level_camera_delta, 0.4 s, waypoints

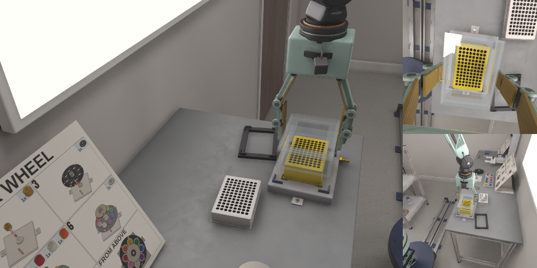R 225 487 727, 0 100 0, -93 0 38, 116. Camera 601, -3 54 84, 100 5 0

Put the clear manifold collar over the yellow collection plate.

R500534499500500500490
